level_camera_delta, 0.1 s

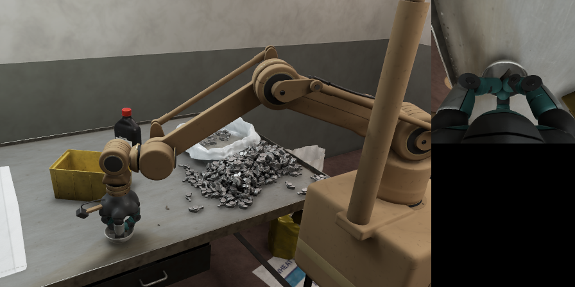R -220 648 813, 0 100 0, -18 0 98, 4, tips 0 -14 108, 9 5 110, -11 7 110. Camera 680, 2 42 91, 100 -5 0

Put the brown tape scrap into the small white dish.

R500499500500500500499t500499500i501500500m501500500
